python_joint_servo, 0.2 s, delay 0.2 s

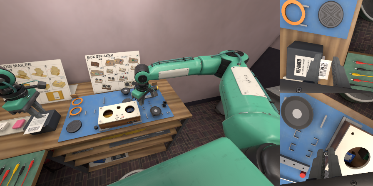R joints 97 43 -100 118 91 -83 -137, 499 -158 117, 1 -1 -100, -52 85 -1, 8. L joints 93 63 -86 110 -86 96 -48, 538 343 181, -1 0 -100, -100 8 1, 22. Torso joints 582. Base. Camera 133 -25 577, 68 -23 -70, -31 -95 0
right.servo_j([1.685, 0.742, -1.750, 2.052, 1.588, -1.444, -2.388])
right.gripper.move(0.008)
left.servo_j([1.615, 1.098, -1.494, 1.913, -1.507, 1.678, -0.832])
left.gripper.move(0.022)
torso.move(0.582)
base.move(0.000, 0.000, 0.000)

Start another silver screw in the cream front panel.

right.servo_j([1.694, 0.679, -1.747, 2.157, 1.590, -1.439, -2.841])
right.gripper.move(0.000)
left.servo_j([1.622, 1.097, -1.490, 1.912, -1.501, 1.687, -0.831])
torso.move(0.577)
